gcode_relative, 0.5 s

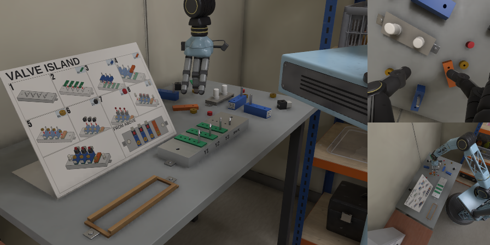R 735 140 78, 0 -1 -100, -80 59 0, 76, tips 0 -50 176, 30 124 157, 0 49 178, -30 122 160. Base. Camera -406 702 460, 84 -37 -39, -40 -91 -1

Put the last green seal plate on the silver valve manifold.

G91 G1 X107.0 Y-43.1 Z-5.3 A0.4 B0.0 C10.0 S77.1
M100 (thumb) 0.0 -1.1 -0.2
